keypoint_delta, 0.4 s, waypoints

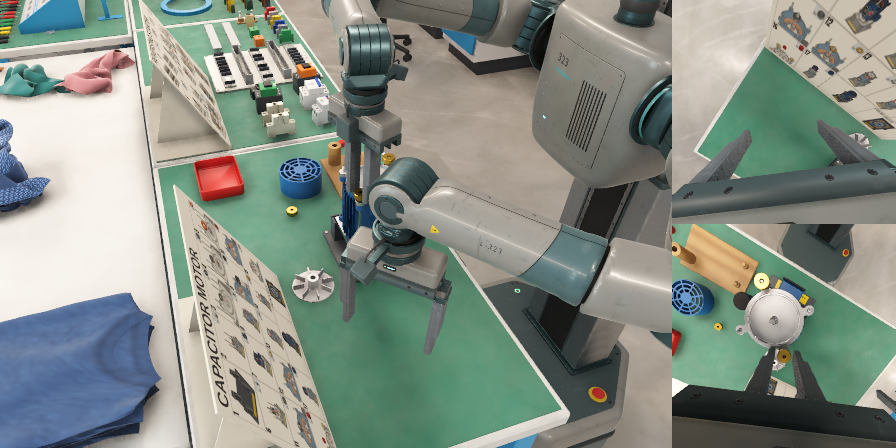R 47 598 777, 0 100 0, 63 0 -78, 32. L 83 671 530, -1 100 0, -89 -1 45, 122. Base. Camera 1621, 0 66 75, 100 0 0

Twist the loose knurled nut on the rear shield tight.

R500500500481499466519499533 L500500500 B500500500
